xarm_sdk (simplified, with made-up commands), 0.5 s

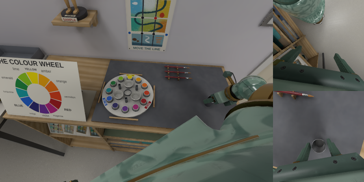R 200 -534 877, 34 -5 -94, -17 -98 -1, 54. L 223 275 705, 10 -2 -99, -16 99 -4, 110. Base. Head -30 55. Camera 107 -36 1428, 50 -29 -82, -50 -87 0
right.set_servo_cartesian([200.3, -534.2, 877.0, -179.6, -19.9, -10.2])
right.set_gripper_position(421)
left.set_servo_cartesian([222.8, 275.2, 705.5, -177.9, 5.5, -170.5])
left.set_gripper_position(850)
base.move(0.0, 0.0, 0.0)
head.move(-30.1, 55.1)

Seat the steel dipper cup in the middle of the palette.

right.set_servo_cartesian([203.5, -530.4, 900.7, -179.6, -19.9, -10.2])
right.set_gripper_position(229)
left.set_servo_cartesian([222.9, 275.3, 705.4, -177.9, 5.5, -170.5])
base.move(-0.1, 0.0, 0.0)
head.move(-30.0, 55.1)
